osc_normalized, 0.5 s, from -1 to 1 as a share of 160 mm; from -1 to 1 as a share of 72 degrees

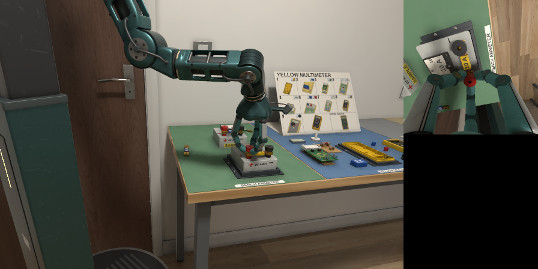R 316 -359 84, 0 0 -100, -99 -10 0, 19, tips 0 -19 152, 14 8 152, -16 9 152. Base. Camera -276 -637 352, 74 58 -34, 62 -78 3

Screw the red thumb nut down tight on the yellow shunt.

[0.005, 0.000, 0.003, 0.000, -0.004, -0.539, 0.70, 0.000, -0.081, 0.029, 0.092, 0.059, 0.046, -0.098, 0.060, 0.044, 0.000, 0.000, 0.000]
